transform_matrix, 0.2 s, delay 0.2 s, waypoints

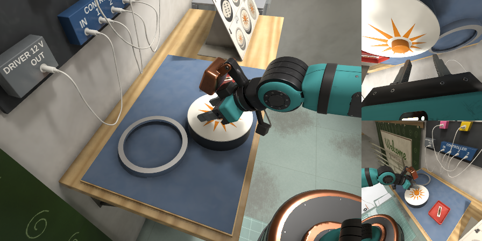R 545 -194 114, 66 -29 -69, 40 92 -1, 55. Camera 508 247 580, 17 -64 -75, -98 -18 -7
matrix: -0.635 0.397 0.663 0.545 0.270 0.918 -0.291 -0.194 -0.724 -0.006 -0.690 0.114; gripper: 0.055

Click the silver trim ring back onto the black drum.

matrix: -0.670 0.244 0.701 0.629 0.166 0.970 -0.178 -0.110 -0.723 -0.003 -0.690 0.106; gripper: 0.051
